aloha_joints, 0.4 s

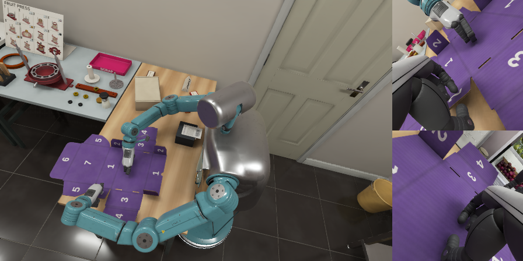R joints 69 20 -71 83 81 -62 -38, 502 8 -2, 0 1 -100, 0 100 1, 12, tips 17 27 106, 17 66 107, 6 44 74. L joints 67 27 -41 55 91 -85 -78, 593 191 25, 0 -14 -99, 0 99 -14, 13, tips 17 -27 106, 17 -67 107, 7 -44 74. Torso joints 225. Base. Camera 283 551 1070, -8 -63 -77, -98 -8 16
[1.164, 0.470, -0.710, 0.953, 1.590, -1.477, -1.370, 0.13, 0.017, -0.027, 0.106, 0.017, -0.067, 0.107, 0.007, -0.044, 0.074, 1.210, 0.347, -1.235, 1.440, 1.421, -1.074, -0.668, 0.13, 0.017, 0.027, 0.106, 0.017, 0.066, 0.107, 0.006, 0.044, 0.074, 0.225, 0.000, 0.000, 0.000]

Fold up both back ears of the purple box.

[1.162, 0.437, -0.719, 0.958, 1.572, -1.454, -1.344, 0.14, 0.017, -0.027, 0.106, 0.017, -0.066, 0.107, 0.007, -0.044, 0.074, 1.205, 0.346, -1.238, 1.432, 1.420, -1.072, -0.673, 0.14, 0.017, 0.027, 0.106, 0.016, 0.068, 0.109, 0.006, 0.044, 0.074, 0.225, 0.000, 0.000, 0.000]
